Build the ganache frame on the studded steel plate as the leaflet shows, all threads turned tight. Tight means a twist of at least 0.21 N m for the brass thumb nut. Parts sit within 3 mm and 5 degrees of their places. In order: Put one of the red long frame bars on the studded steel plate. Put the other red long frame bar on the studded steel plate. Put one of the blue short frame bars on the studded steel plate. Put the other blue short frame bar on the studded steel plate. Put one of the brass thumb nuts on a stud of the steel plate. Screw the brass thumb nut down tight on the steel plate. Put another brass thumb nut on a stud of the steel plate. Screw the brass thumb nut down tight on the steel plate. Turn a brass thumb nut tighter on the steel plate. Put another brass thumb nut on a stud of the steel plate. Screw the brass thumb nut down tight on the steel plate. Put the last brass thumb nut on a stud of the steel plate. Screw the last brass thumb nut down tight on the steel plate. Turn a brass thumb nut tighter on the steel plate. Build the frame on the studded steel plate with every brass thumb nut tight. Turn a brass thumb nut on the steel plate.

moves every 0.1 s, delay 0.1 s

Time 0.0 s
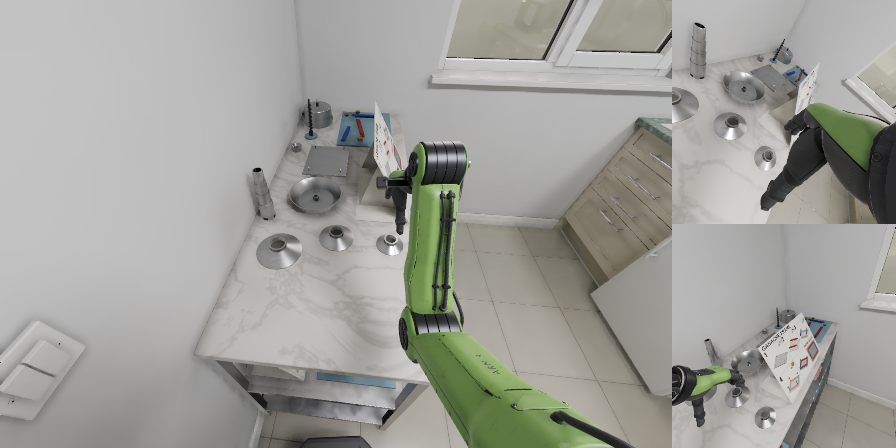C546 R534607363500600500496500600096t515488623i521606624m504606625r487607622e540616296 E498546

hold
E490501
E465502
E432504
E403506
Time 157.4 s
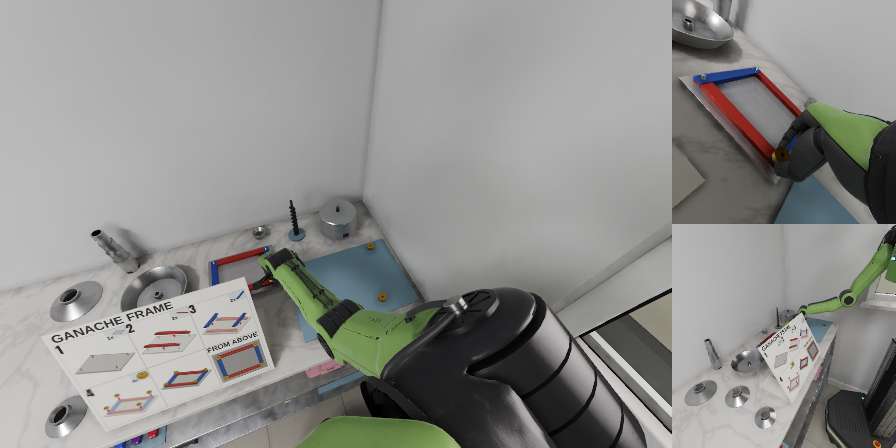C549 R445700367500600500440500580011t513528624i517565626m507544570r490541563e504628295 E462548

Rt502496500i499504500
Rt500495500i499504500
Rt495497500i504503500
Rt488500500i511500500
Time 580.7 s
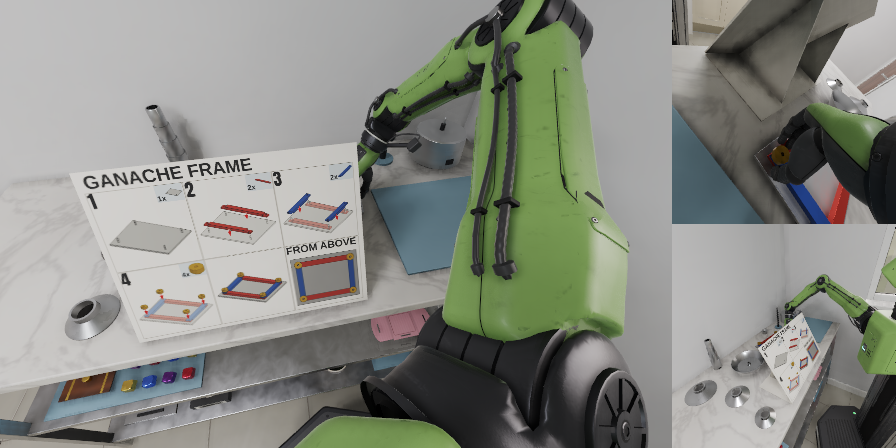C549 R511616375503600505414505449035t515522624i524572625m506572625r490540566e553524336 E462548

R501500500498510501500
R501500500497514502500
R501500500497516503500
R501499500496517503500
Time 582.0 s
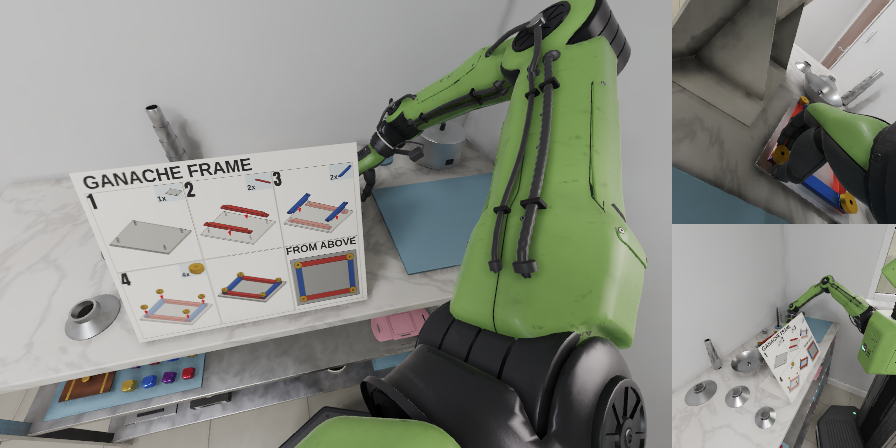C549 R511617375498600497402497481029t515525625i524569625m506569625r490540566e562526334 E462548

Rt500505500i500496500m500495500
Rt500505500i500495500m500499500
Rt501507498i500497499m500496498
Rt502520493i499491497m499490495r500500498
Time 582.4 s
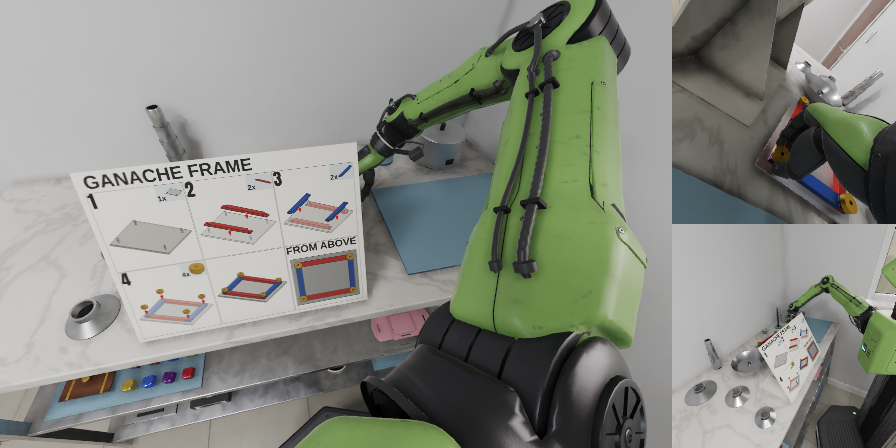C549 R511616375498600497402497481022t515528625i524566626m506566626r490540566e562526334 E462548

Rt504531487i498485495m499484493r500500497
Rt504533485i497484494m499483492
Rt505533486i497483494r500500497
Ri497482494m500484493r500500497
hold
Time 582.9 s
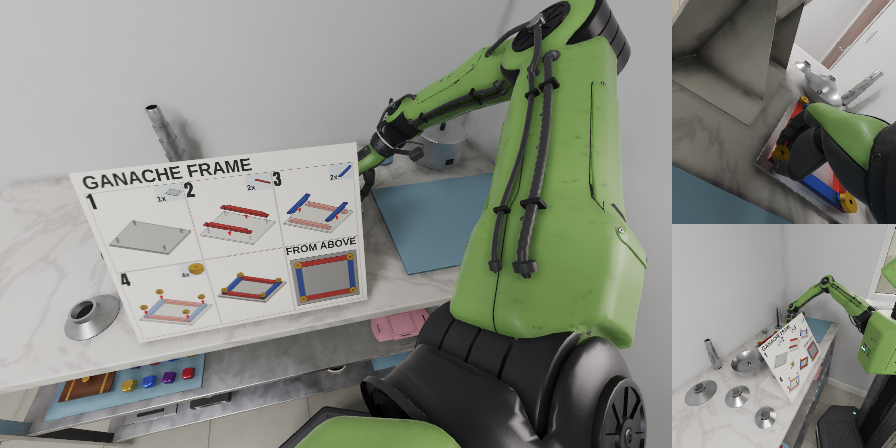C549 R511617375498600497402497481018t514531624i524566625m506563624r490540563e562526334 E462548

Rr500500497
hold
R499499498500498499500
R498499498502494499500r500501498
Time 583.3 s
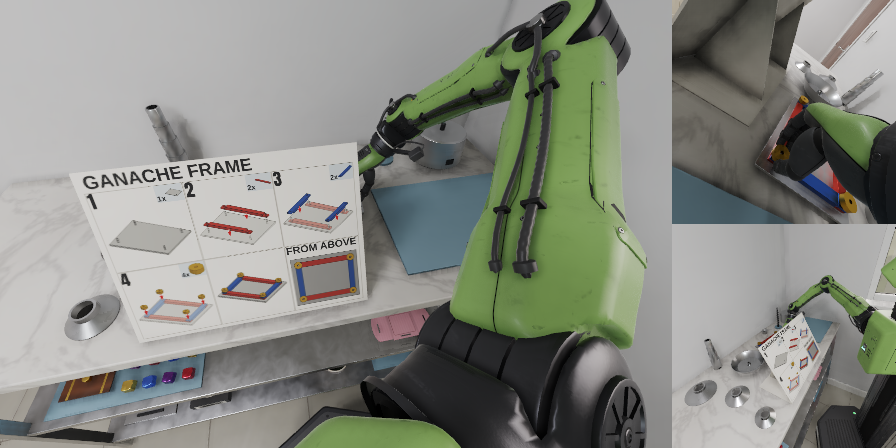C549 R511617375498600497402497481019t515531624i524565625m506563625r490540559e562526334 E462548

R498499498503492499500
R498499498502492498500
R498499498502492498500t504534485m499486494r500501498
R498499497502492499500
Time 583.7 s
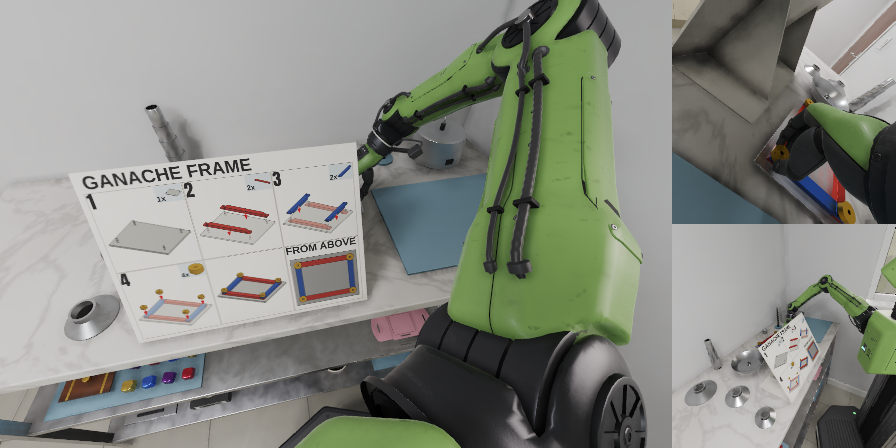C549 R511617375500600501404501471019t515530624i524565625m506562624r490541557e559525334 E462548

R498499497502492499500
R498499498501492499500
R498499498501492498500
R498499498501492498500
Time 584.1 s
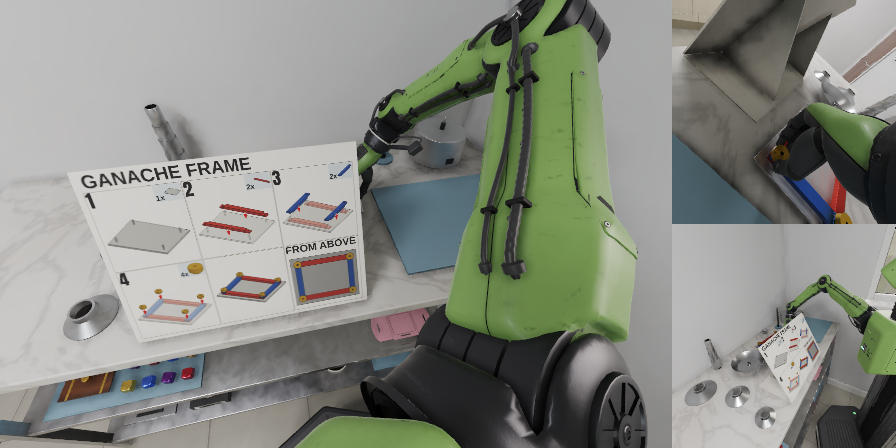C549 R511616375501600503408502460018t515530624i524565625m506562624r490542556e556523335 E462548

R499499498502493498500
R499499498502493499500
R499499498501492499500
R498499498500490499500
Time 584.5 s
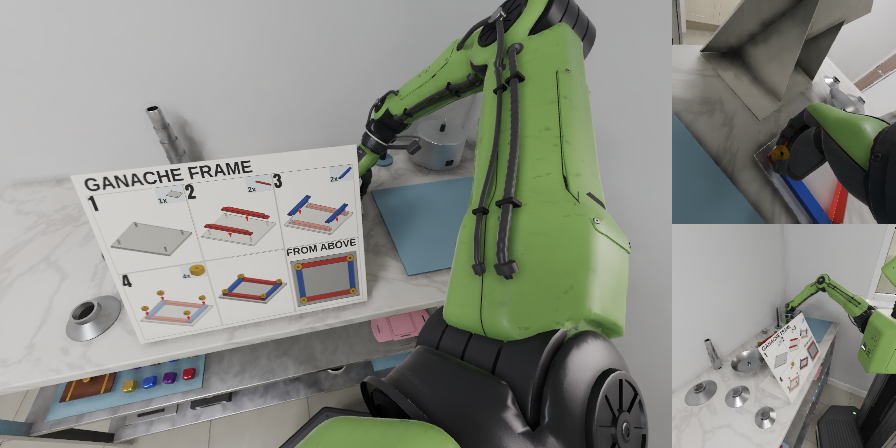C549 R511617375503600506413505451018t515530624i524565625m506562625r490542556e553524336 E462548

R499499498500492499500
R499499498
hold
hold
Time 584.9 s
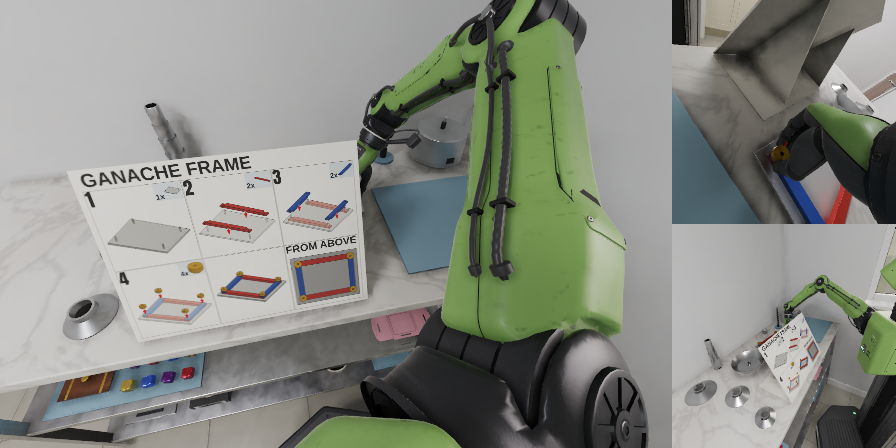C549 R511616375503600506418505444018t514530624i524564625m506562625r490542556e551523337 E462548

hold
hold
R500499499500500500500
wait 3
Rt502522492i499490497m500492497r500501500
Rt500504499i500498499m500499499r500501500
Rt500499500i500501500m500501500r500499500
Rt500498500i500503500m500502500r500499500
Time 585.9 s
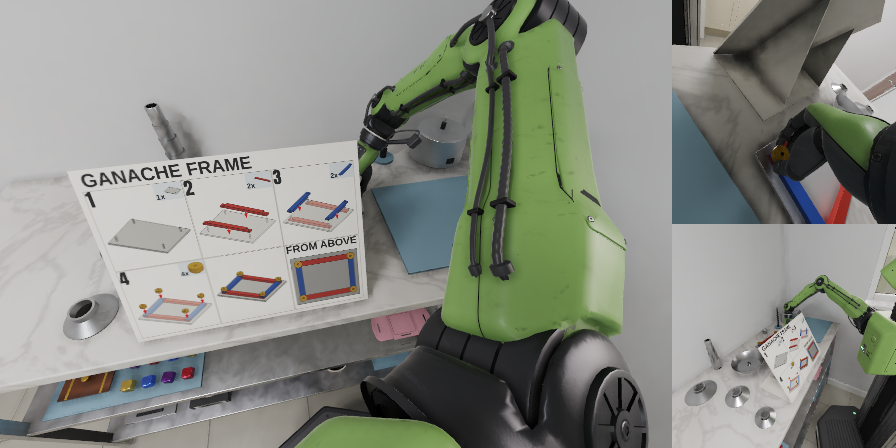C549 R511616375502600506417505444020t514529624i524565625m505563625r490543556e551523337 E462548

Rt501497500i500504500m500503500
Rt501493500i500506500m500506500r500500502
Rt501493500m501508500r500499505
Rt501496499i500502500m501505500r500499505
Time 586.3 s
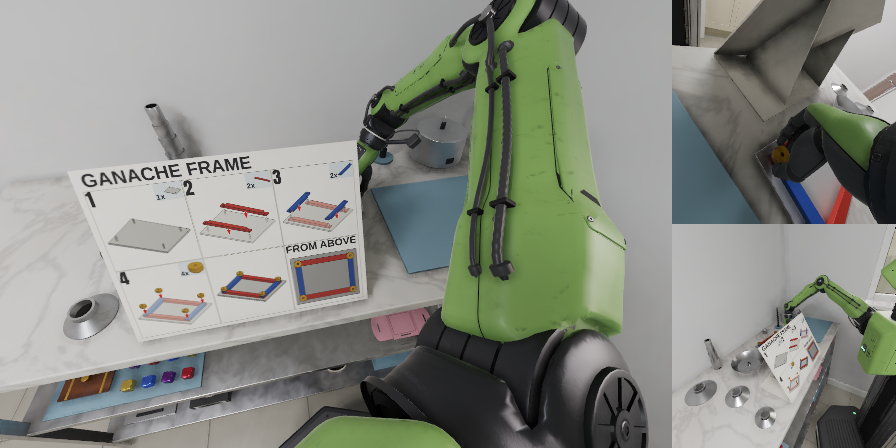C549 R511615375503600506418505444028t514525625i524569625m505567625r490542556e551523337 E462548

Rr500499506
Rt500501500r500499505
Rr500499505
Rr500500503
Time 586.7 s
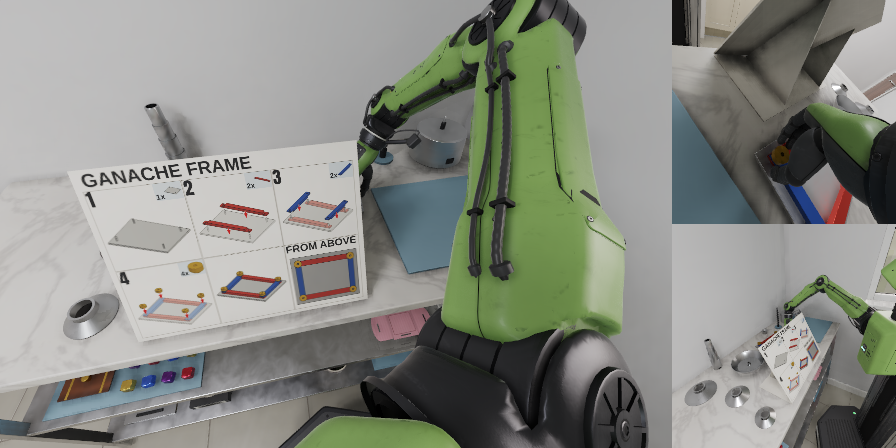C549 R511615375503600506418505444036t515521624i524572625m506572625r490540563e551523337 E462548

hold
hold
R499500499500494499500
R499500499500489499500
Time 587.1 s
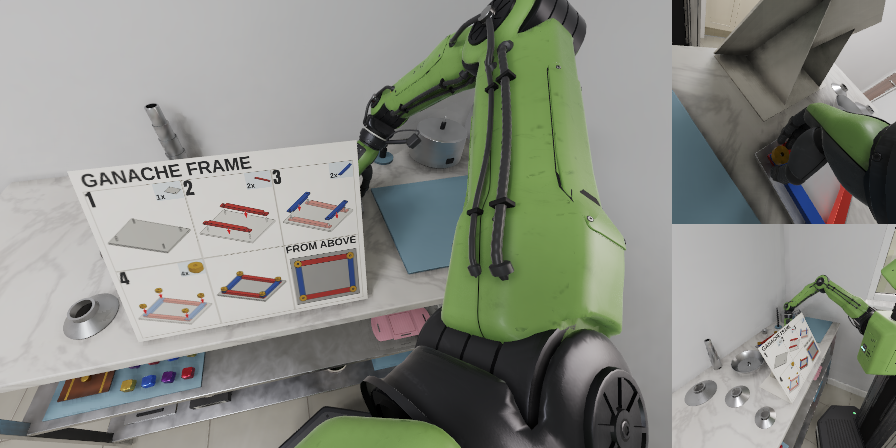C549 R511615375503600506418505443035t515522624i524572625m506572625r490540566e551523337 E462548

R499500500500487499500
R500500500500486499500
R500500500500485499500
R500500500499484499500
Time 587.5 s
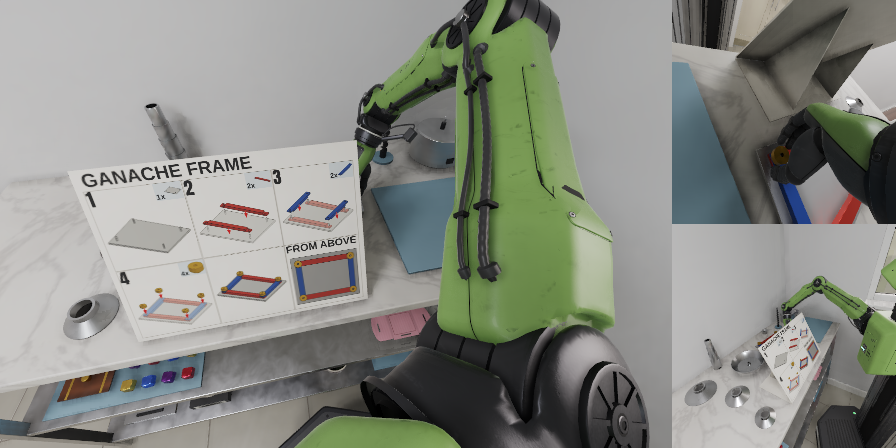C549 R511615375503600507432507427035t515522624i524572625m506572625r490540566e545523338 E462548

R499500500498483499500
R499500500498484500500
R500500500499490500500
hold
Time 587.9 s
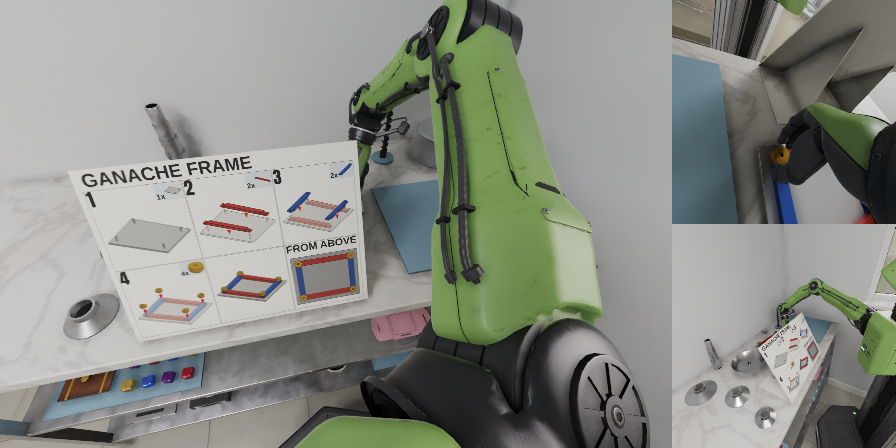C549 R511615375502600505450505413035t515522624i524572625m506572625r490540566e538525340 E462548

hold
hold
Rt500504500i500497500m500496500
R500500500500500500500t500505500i500496500
Rt500505500m500496500
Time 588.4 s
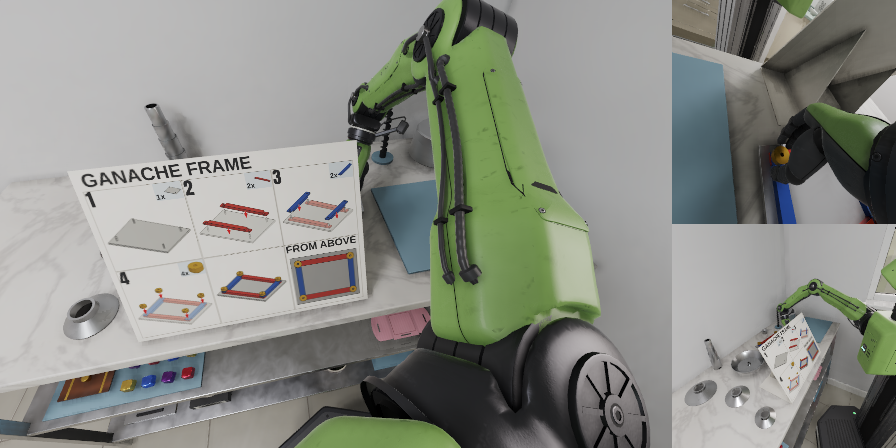C549 R511615375502600505451505413034t515522624i524571625m506571625r490540566e537526340 E462548

Rt500505500i500496500m500495500
Rt500505500i500496500
Rt500499500i500496500m500495500
Ri500496500m500500501
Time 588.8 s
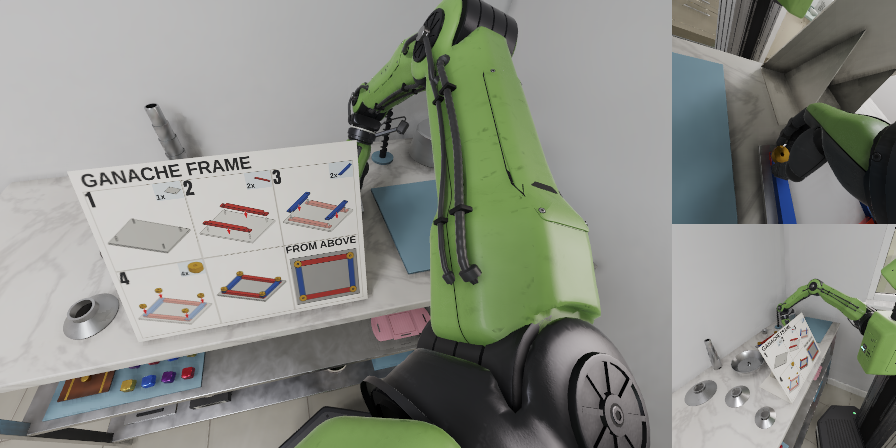C549 R511615375502600505451505413024t515527625i524566625m506565625r490540566e537526340 E462548

Rt501514496i499496499m500495498r500500499
Rt503528491i498491497m499490495r500500497
R500500500t504537485i497485494m499484492
Rt504534486i497484494r500500497
Ri498482494m500485493r500500497
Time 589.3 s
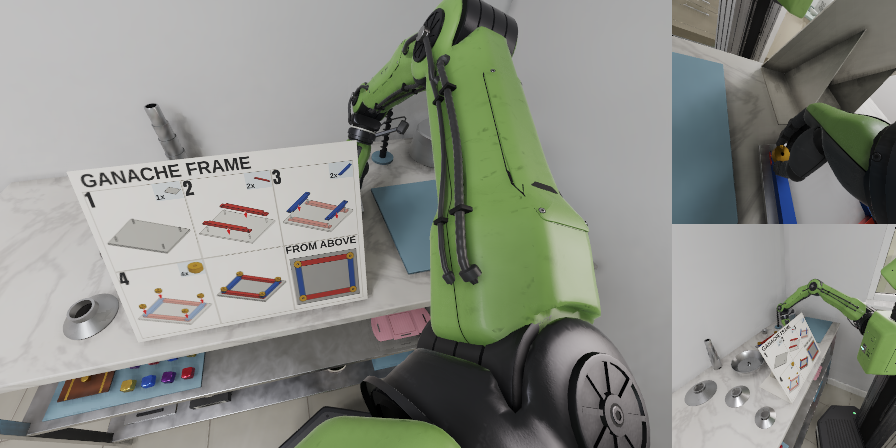C549 R511616375502600505451505413019t514530624i523565625m506563624r490540563e537526340 E462548

Rt505533486
Ri498483494m500486494r500500497
Rr500500497
R500499499500501500500
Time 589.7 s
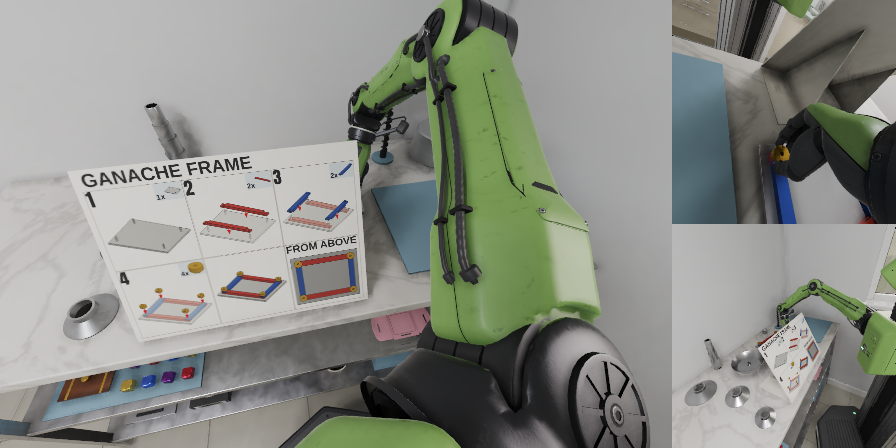C549 R511616375502600505451505413019t514530624i525564625m506563624r490540560e537526340 E462548

R500500499501504500500r500501497
R500500499501507500500
R500500499501508500500
R500500499501508500500t508534486r500501499
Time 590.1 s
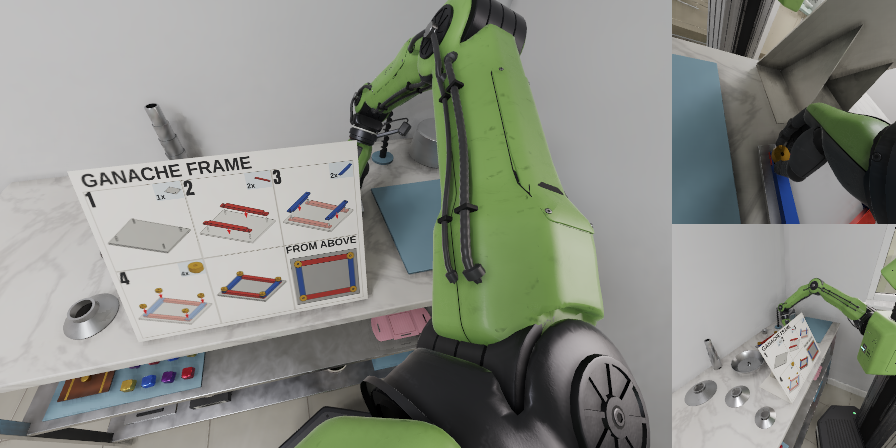C549 R511616375503600506445506417018t512530624i525564625m506563624r490541557e538525340 E462548

R500500499501508500500
R500500499501508500500
R500500499501508500500
R500500499500508500500
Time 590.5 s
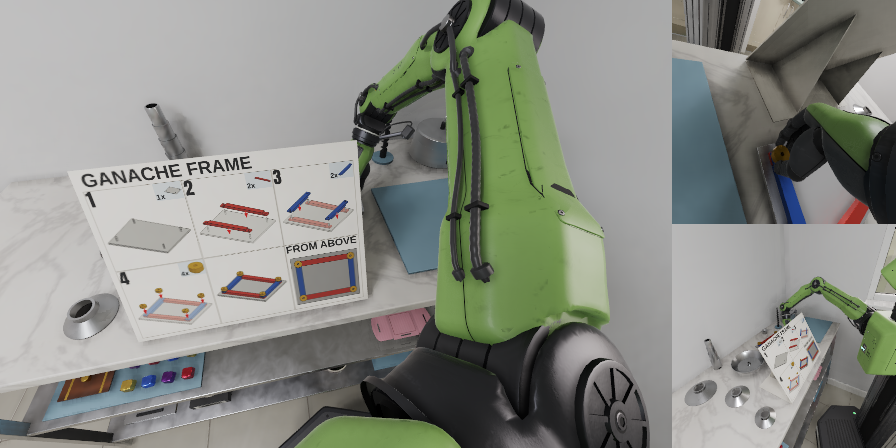C549 R511616375503600507436507424019t513530624i525564625m506563624r490542556e542524339 E462548

R500500499500508500500
R500500499500508501500
R500500499500508501500
R500500499500509501500t509534485r500501500
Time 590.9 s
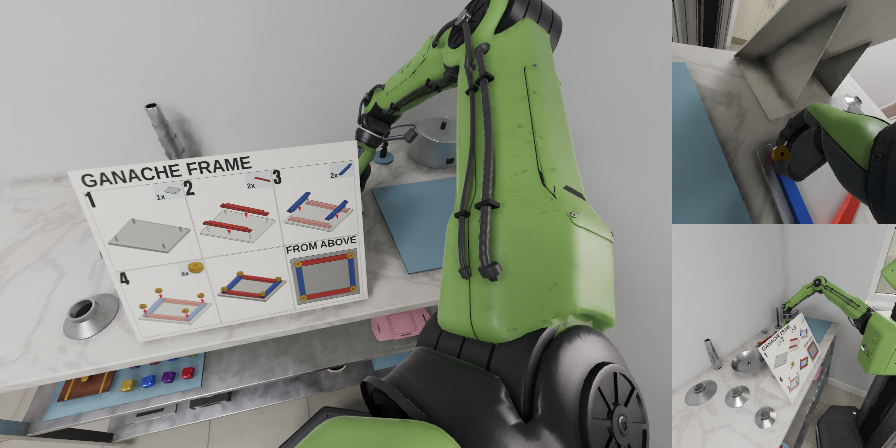C549 R511616375503600507427507432019t513530624i525564625m506563624r490542556e546523338 E462548

R500500499500509501500
R500500499500508501500
R500500499499508500500
R500500499499508500500
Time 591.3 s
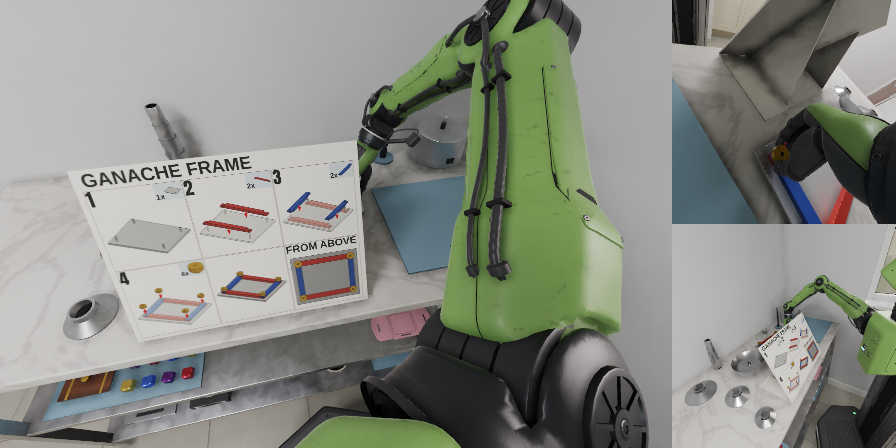C549 R511616375503600506419506442019t514530624i525564625m506563624r490543556e550523337 E462548

R500500499499508501500
R500499499499508501500
R500500499499509501500
R499500499499509501500
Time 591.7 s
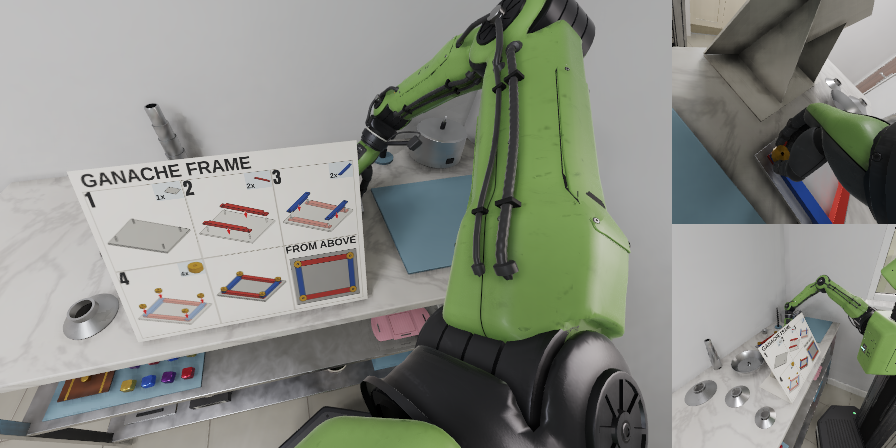C549 R511616375502600504413504452019t515530624i525564625m506563625r490543556e553523336 E462548

R499499499499506501500
hold
R499500500500501500500
hold
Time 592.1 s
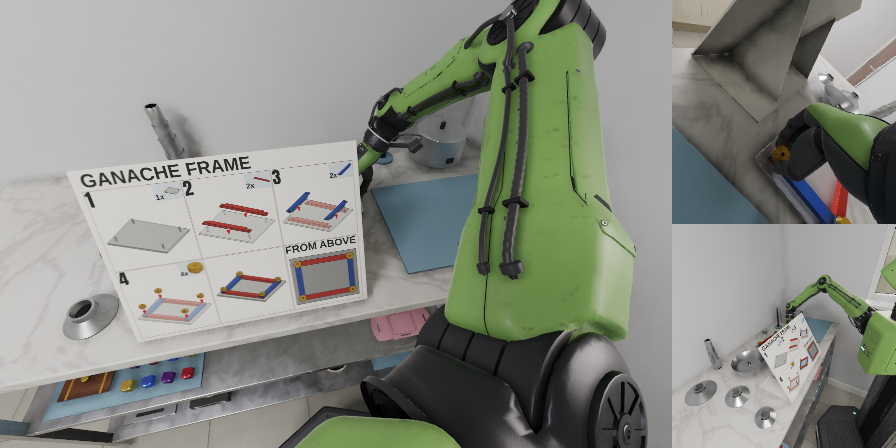C549 R511616375502600503409502458018t514530624i525563625m506563625r490543556e555524335 E462548

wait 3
Rt505518494i498491497m499492497
Rt500501500i500499500m500499500
Rt500499500i500502500m500501500
Rt500498500i500503500m500503500
Rt501498500i500504500m500504500
